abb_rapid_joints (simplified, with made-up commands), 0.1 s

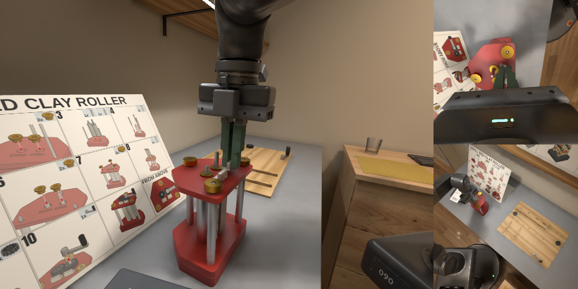R joints 11 24 92 0 65 118, 471 -150 176, 0 0 -100, -77 64 0, 5. Torso joints 424. Base. Camera 561 150 291, -20 -94 -28, -98 19 4
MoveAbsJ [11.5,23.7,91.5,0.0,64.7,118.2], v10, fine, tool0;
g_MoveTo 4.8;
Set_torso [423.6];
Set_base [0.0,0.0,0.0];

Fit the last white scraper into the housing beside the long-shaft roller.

MoveAbsJ [11.5,23.9,91.7,0.0,64.3,118.2], v30, fine, tool0;
g_MoveTo 0.0;
Set_base [0.0,0.1,0.0];
